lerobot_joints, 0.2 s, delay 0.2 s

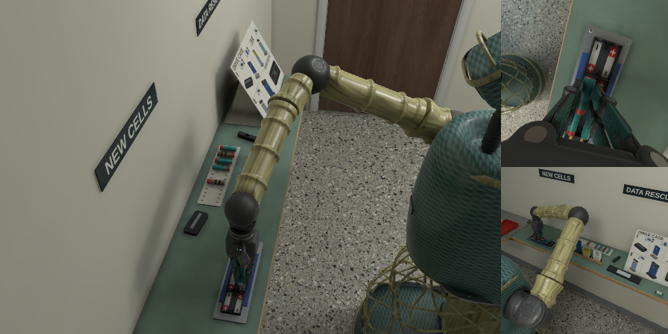R joints 116 -2 68 85 -59 -66 -12, 676 294 909, 0 10 -99, 100 -3 -1, 17. Torso joints 512. Base. Camera 512 1038 1981, 13 -73 -67, -99 -16 -2
{"j1.pos": 116.0, "j2.pos": -1.8, "j3.pos": 67.7, "j4.pos": 85.4, "j5.pos": -58.9, "j6.pos": -65.8, "j7.pos": -11.7, "grip.pos": 15, "t1.pos": 511.6, "forward.pos": 0.0, "left.pos": 0.0, "turn_left.pos": 0.0}

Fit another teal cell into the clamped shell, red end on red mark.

{"j1.pos": 115.7, "j2.pos": -2.0, "j3.pos": 67.3, "j4.pos": 85.3, "j5.pos": -59.1, "j6.pos": -65.3, "j7.pos": -11.7, "grip.pos": 7, "t1.pos": 511.6, "forward.pos": 0.0, "left.pos": 0.0, "turn_left.pos": 0.0}
